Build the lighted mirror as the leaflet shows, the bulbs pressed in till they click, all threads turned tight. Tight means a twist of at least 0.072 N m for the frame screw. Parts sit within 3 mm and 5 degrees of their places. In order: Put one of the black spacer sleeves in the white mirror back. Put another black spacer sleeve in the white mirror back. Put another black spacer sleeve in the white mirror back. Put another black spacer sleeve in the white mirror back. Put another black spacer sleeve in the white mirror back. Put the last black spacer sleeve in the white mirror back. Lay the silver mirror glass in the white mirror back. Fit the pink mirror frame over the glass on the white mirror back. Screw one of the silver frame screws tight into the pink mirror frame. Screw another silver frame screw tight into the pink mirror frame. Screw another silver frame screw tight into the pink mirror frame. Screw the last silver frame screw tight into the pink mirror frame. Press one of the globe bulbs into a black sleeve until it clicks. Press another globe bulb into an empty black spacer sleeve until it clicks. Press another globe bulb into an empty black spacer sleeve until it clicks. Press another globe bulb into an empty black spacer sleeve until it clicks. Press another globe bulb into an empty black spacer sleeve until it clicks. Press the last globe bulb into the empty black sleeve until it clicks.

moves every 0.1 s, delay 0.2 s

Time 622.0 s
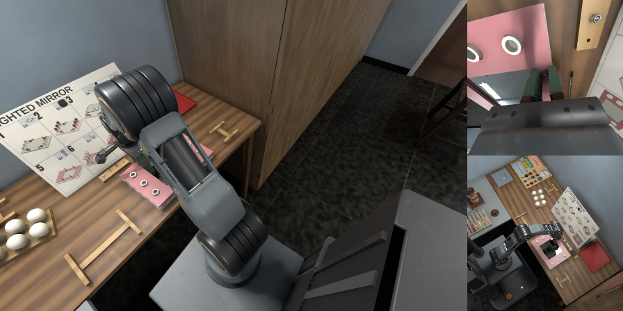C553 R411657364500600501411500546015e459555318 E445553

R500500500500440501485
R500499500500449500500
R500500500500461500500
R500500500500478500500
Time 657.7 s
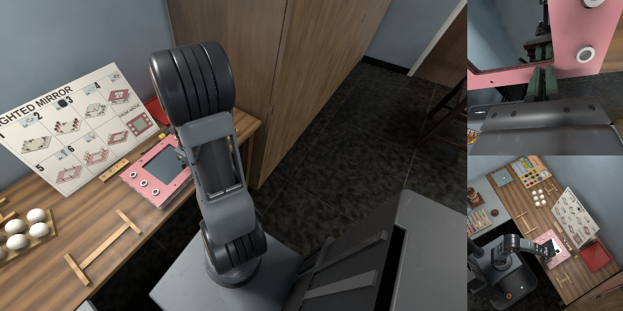C553 R462657360500600500565500576007e484542312 E445553

R500500500499562500500
R500500500500562500500
R500500499500562499500
R500500499500562499500
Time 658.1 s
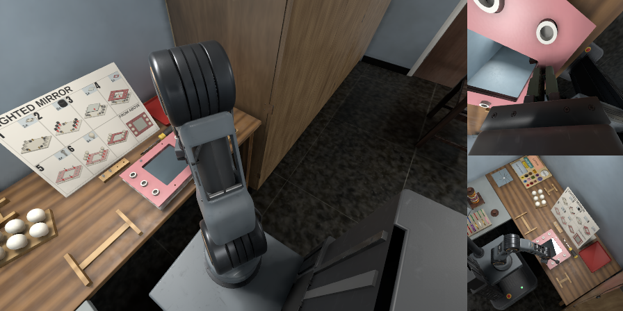C553 R462657360499600500600501497007e484542312 E445553

R500500499500562500500
R500500500499562500500
R500500500499562500500
R500500500500562500500
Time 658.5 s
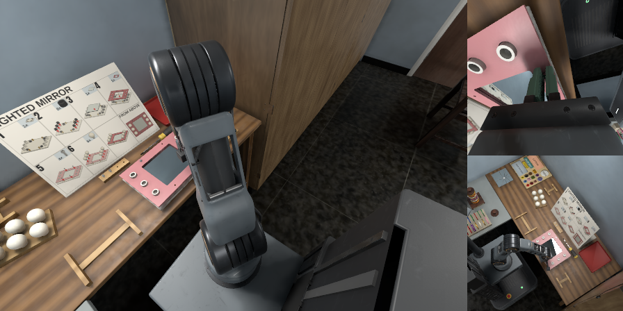C553 R462657360500600501561501421007e484542312 E445553

R500500500500562499500
R500500500500562499500
R500500500500561500500
R500500500500552500500
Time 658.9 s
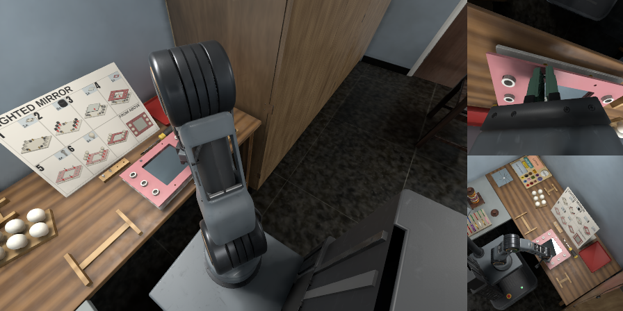C553 R462657360500600500477500403007e484542312 E445553

R500500500500539500510
R500500500499521500508
R500500500500508500500
R500500500500501500500
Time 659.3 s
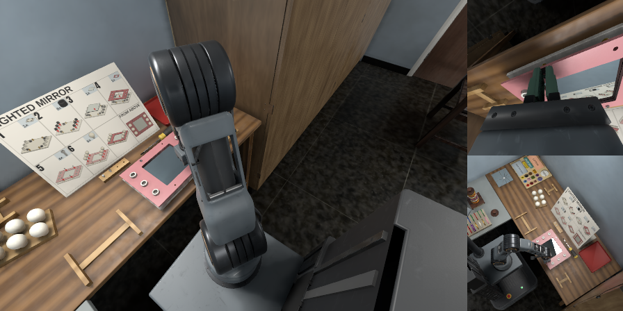C553 R462657360499600500421500438007e484542312 E445553

R500500500500497500500
R500500500500482500500
R500500500500465500500
R500500500500451500500
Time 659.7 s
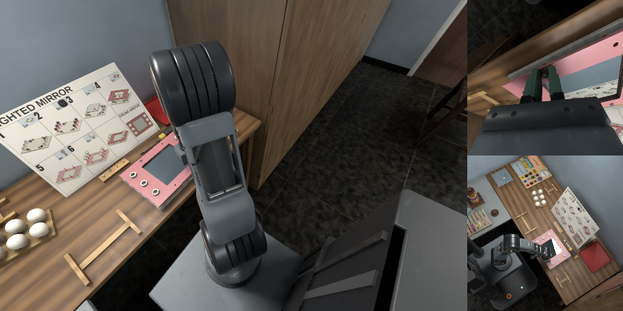C553 R462657360499600500422500437015e484542312 E445553

R500500500500443500500
R500500500500439501500
R500500500500438501500
R500500500500438501500
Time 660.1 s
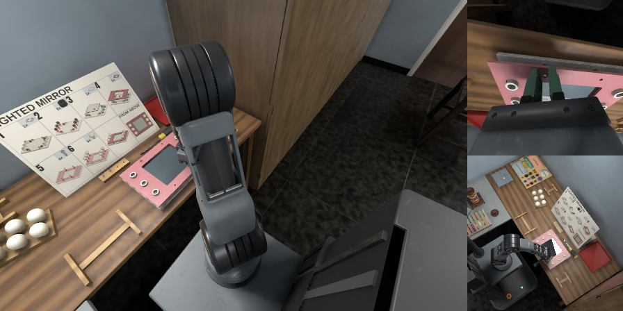C553 R462657360500600500483500402015e484542312 E445553

R500500500501438500500
R500500500501438500500
R500500500500438500500
R500500500500438501500
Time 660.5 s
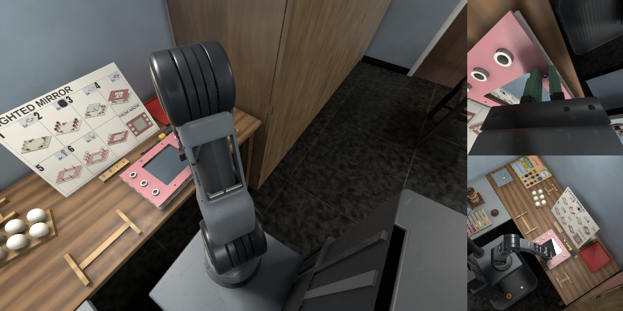C553 R462657360500600501566501425015e484542312 E445553

R500500500500437501500
R500500500500438500500
R500500500500438500500
R500500500500438500500
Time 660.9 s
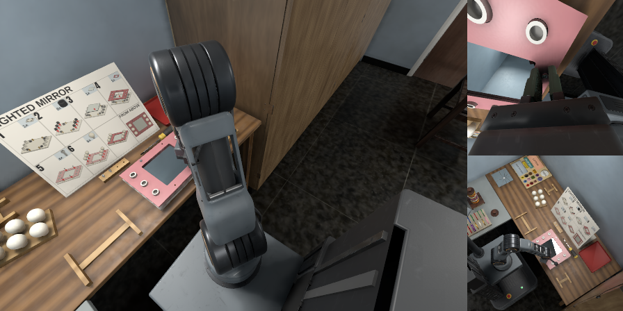C553 R462657360499600500600501504015e484542312 E445553

R500500500500438501500
R500500500500438501500
R500500500501438500500
R500500500501438500500
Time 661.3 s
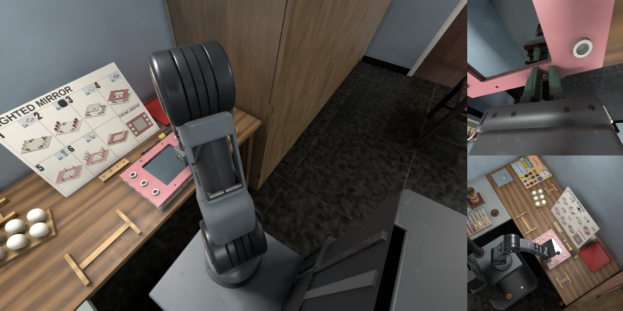C553 R462657360499600500560501580015e484542312 E445553

R500500500500437500500
R500500500500438501500
R500500500500438501500
R500500500500438500500
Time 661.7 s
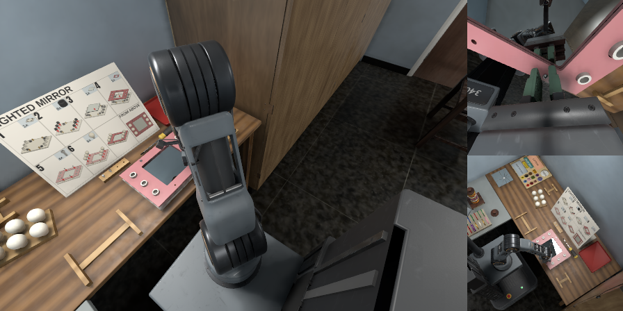C553 R462657360500600500475500597015e484542312 E445553

R500500500500438500500
R500500500501438501500
R500499500501440501485
R500499500500449500500
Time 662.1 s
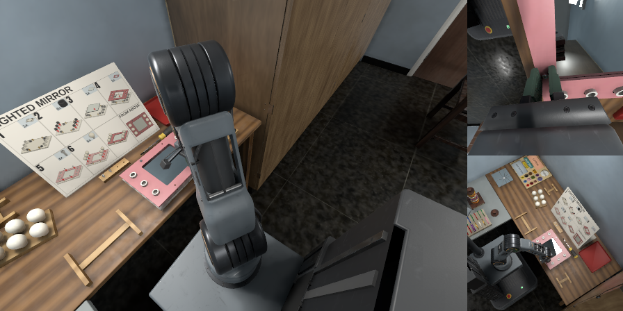C553 R462657360500600500409500542015e484542312 E445553

R500500500500461500500
R500501500500478500500
hold
R500500500500499500500
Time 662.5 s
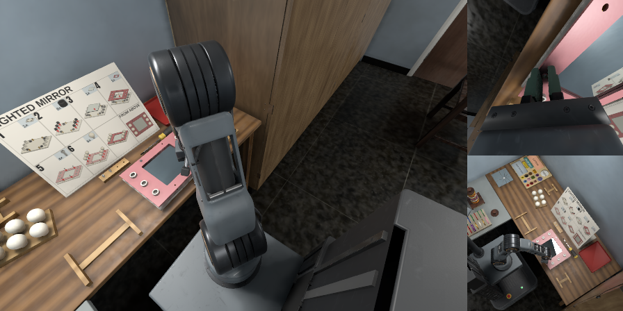C553 R462657360500600500403500477009e484542312 E445553

hold
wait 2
R500500500500517500500
R500500500500536500500
R500500500500550500500
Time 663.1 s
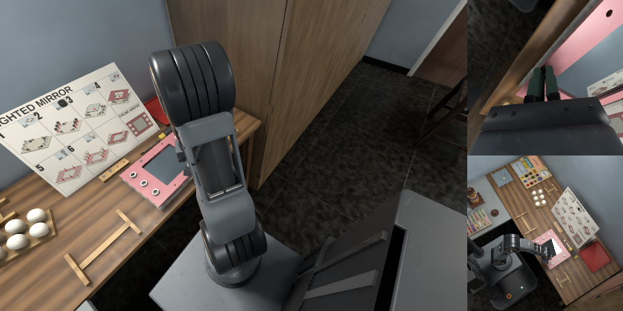C553 R462657360500600500403500476007e484542312 E445553

R500500500500558500500
R500500500499561500500
R500500500499561499500
R500500500499562499500
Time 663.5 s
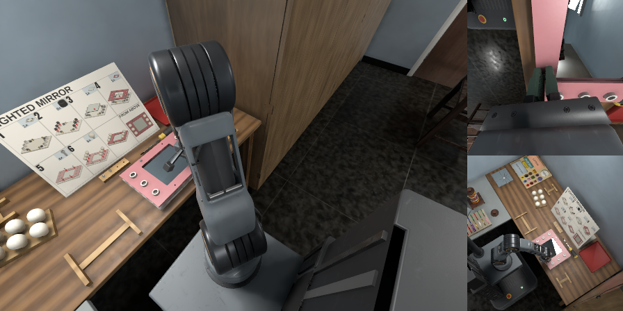C553 R462657360499600500412499548007e484542312 E445553

R500500500500562499500
R500500500500562500500
R500500500500562500500
R500500500499561500500
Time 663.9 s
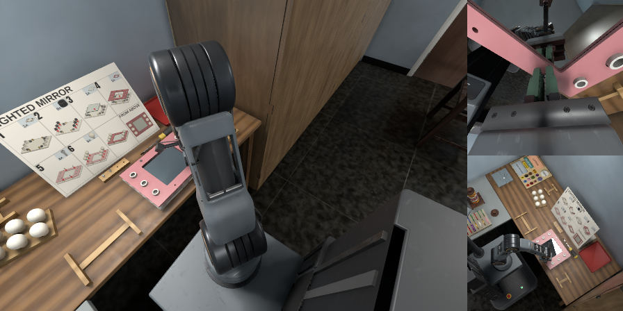C553 R462657360500600500482500598007e484542312 E445553

R500500500499561499500
R500500500499562499500
R500500500500562499500
R500500500500562500500
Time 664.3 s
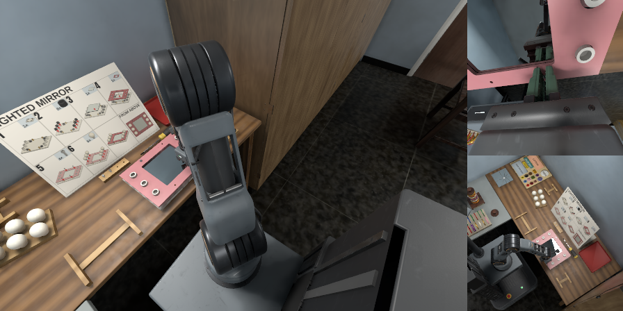C553 R462657360500600500565500576007e484542312 E445553

R500500500500562500500
R500500500500562500500
R500500500500562500500
R500500500499562500500
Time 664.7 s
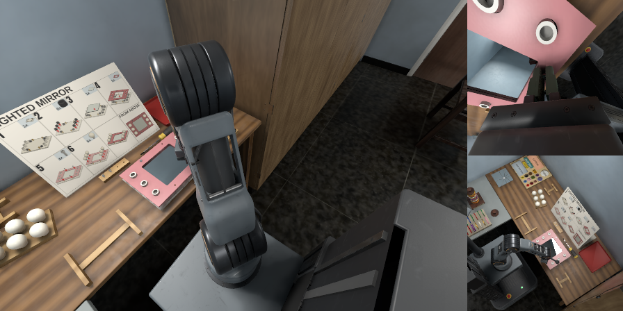C553 R462657360500600500600500497007e484542312 E445553

R500500500499562500500
R500500500500562499500
R500500500500562499500
R500500500500562499500
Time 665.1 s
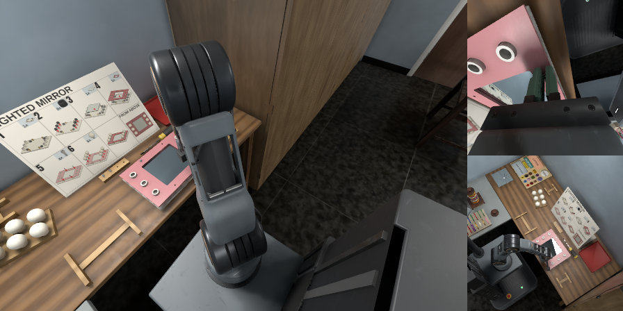C553 R462657360499600500561500421007e484542312 E445553

R500500500500562500500
R500500500500563500500
R500500500499561500500
R500500500499551500500
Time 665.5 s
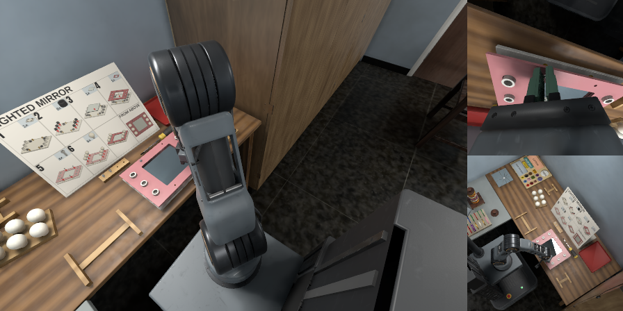C553 R462657360500600500477500403007e484542312 E445553

R500500500500538500510
R500500500500522500508
hold
hold
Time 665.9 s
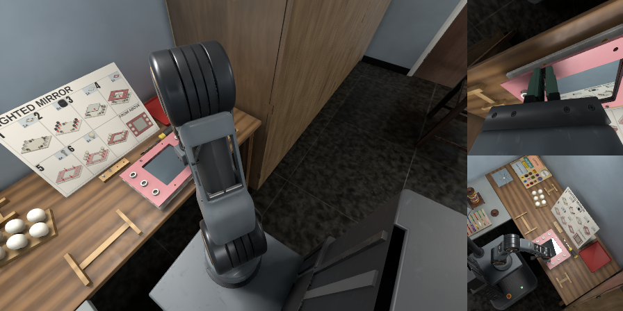C553 R462658360499600500422500438007e484542312 E445553

hold
hold
R500500500500497500500
R500500500500483500500
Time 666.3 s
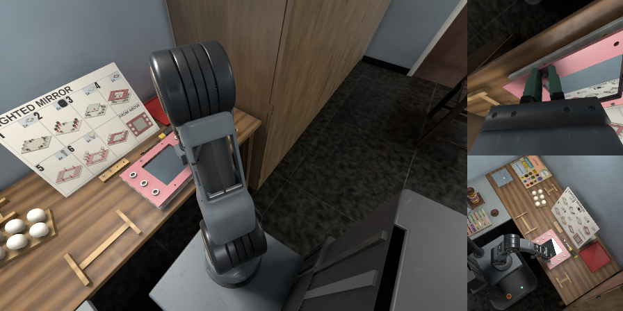C553 R462658360499600500420499440015e484542312 E445553

R500500500500466500500
R500500500500451500500
R500500500500442500500
R500500500501439501500
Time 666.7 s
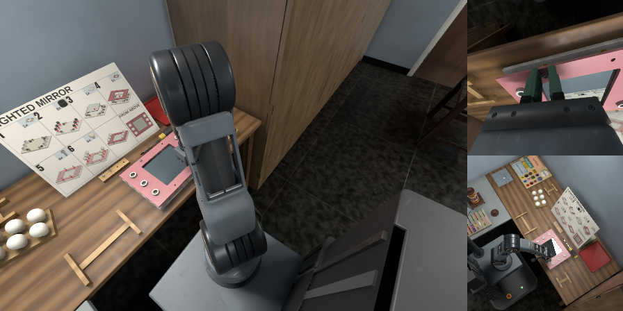C553 R462658360500600500444500417015e484542312 E445553

R500500500501438501500
R500500500500439500500
R500500500500438500500
R500500500500438500500
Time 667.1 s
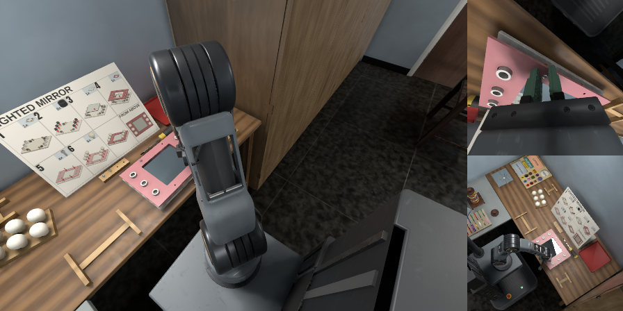C553 R462658360499600500528501404015e484542312 E445553

R500500500500438501500
R499500500500438501500
R500500500500438500500
R500500500501438500500
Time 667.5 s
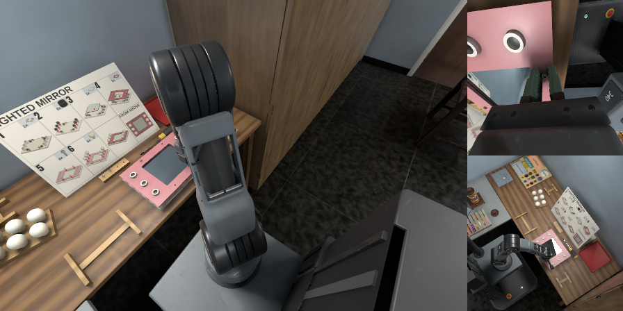C553 R462658360499600500592501461015e484542312 E445553

R500500500500438501500
R500500500500438501500
R500500500500438500500
R500500500501438500500
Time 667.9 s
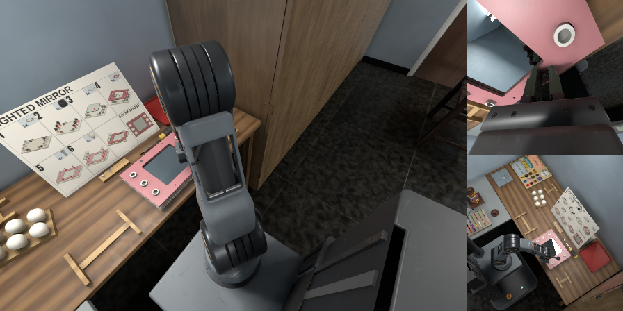C553 R462658360499600500588501547015e484542312 E445553

R500500500500438500500
R500500500500438500500
R500500500500438501500
R500500500500438501500
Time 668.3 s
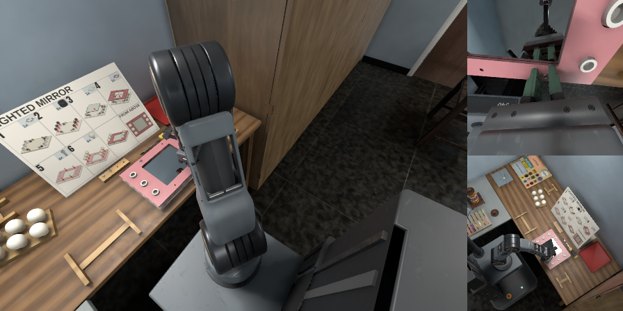C553 R462658360500600500520500598015e484542312 E445553

R500500500501438501500
R500500500501438500500
R500500500500438500500
R500499500500438500500
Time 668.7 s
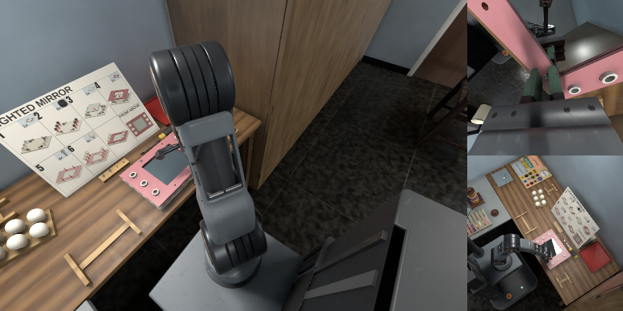C553 R462658360499600500436499577015e484542312 E445553

R500500500500440501485
R500500500500449501500
R500500500500461500500
R500500500500478500500
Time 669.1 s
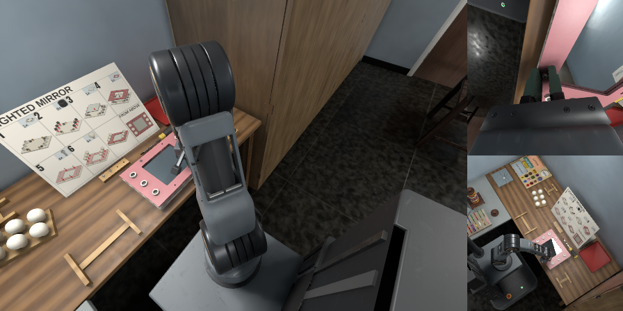C553 R462658360500600500400500501015e484542312 E445553

hold
R500500500
hold
hold
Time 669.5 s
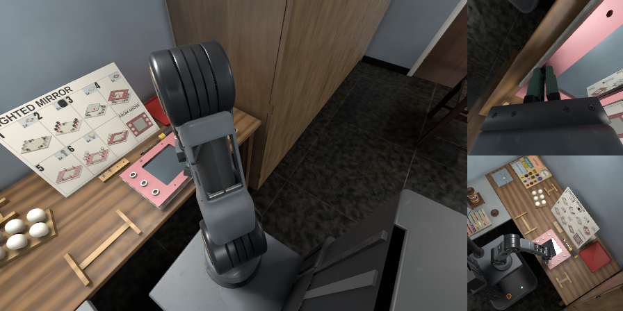C553 R462658360500600500403500474007e484542312 E445553

hold
R500500500500517500500
R500500500500536500500
R500500500500550500500
R500500500500557499500
R500500500500561499500
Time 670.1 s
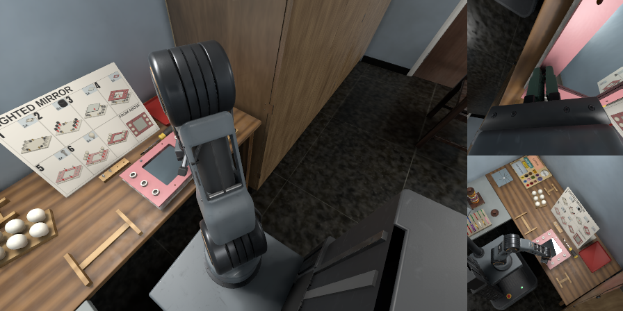C553 R462658360500600500400500499007e484542312 E445553

R500500500500562499500
R500500500500562500500
R500500500499562500500
R500500500499562500500
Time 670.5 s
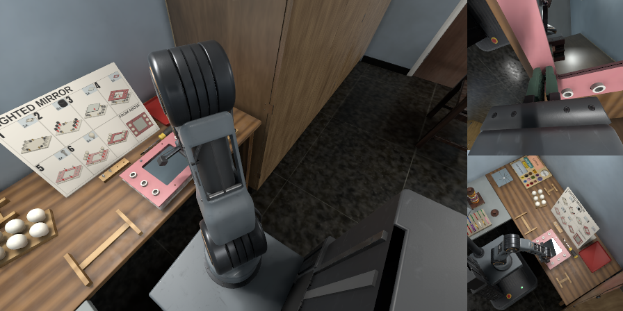C553 R462658360500600500433499574007e484542312 E445553

R500500500499562499500
R500500500499562499500
R500500500499562499500
R500500500500562500500
